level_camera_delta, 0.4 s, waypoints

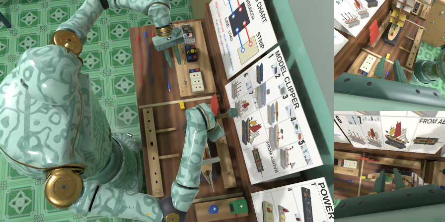R 146 960 316, 36 92 18, 46 -1 -89, 24. L 1 988 596, 26 75 -61, -92 1 -38, 24. Base. Camera 1225, -3 93 37, 100 3 0

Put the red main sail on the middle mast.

R528547628500556498500 L500500500500500500500 B500500500
